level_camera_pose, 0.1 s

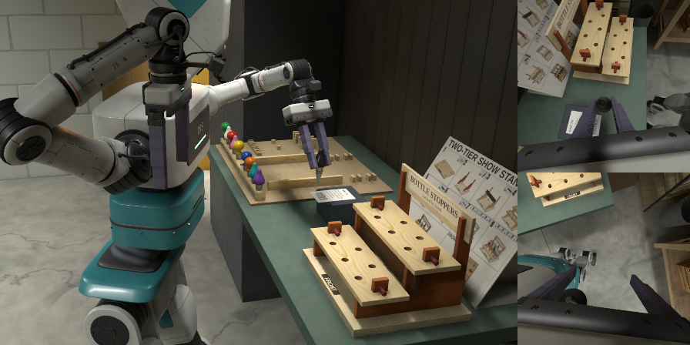R -153 414 1046, 0 100 0, -17 0 -99, 128. L 177 580 1520, 25 87 -43, -86 0 -52, 34. Base. Camera 786, 1 37 93, 100 -2 0
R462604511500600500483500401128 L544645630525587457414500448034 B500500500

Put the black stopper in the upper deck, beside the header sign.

L551644619527587458416500446000
